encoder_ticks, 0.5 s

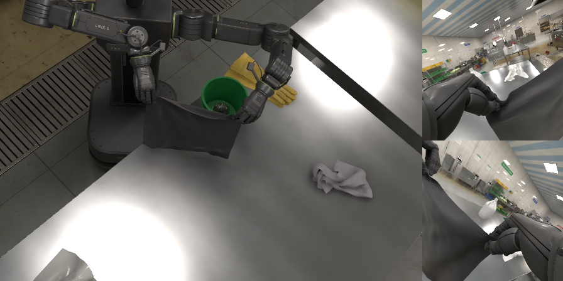R joints 144 16 -102 113 82 -66 96, 438 78 346, 29 16 -94, 93 17 31, 0, tips 14 35 105, 19 44 106, 3 40 106, -11 39 103, -23 40 92. L joints 119 83 -87 97 119 -65 4, 487 352 345, 16 -45 -88, -91 29 -31, 0, tips 12 -35 104, 18 -41 105, 4 -45 107, -10 -38 103, -24 -40 92. Torso joints 622. Camera 1313 61 1811, -45 13 -89, 1 99 13
3682,2231,887,3332,2985,1299,3137,0,14,35,105,19,44,106,3,40,106,-11,39,103,-23,40,92,3403,2991,1054,3154,3399,1307,2095,0,12,-35,104,18,-41,105,4,-45,107,-10,-38,103,-24,-40,92,622

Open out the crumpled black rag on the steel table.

3666,2234,871,3340,2956,1310,3148,0,19,75,79,15,19,93,5,29,98,-10,39,103,-23,40,92,3387,2990,1044,3158,3387,1340,2098,0,19,-73,78,15,-20,93,4,-30,98,-10,-38,102,-23,-41,92,622
